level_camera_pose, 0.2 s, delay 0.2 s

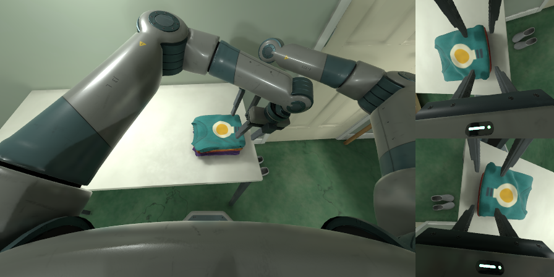R 144 516 458, -26 93 -24, -96 -28 -5, 59. L 152 516 340, -28 95 16, 96 27 5, 59. Base. Head 0 57. Camera 636, 0 84 54, 100 0 0
R536629364474593476404472495059 L538629335472595516596527505059 B500500500 E500500

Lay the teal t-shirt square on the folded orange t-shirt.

R536621364479595476403477494069 L538621335476596515597523505069
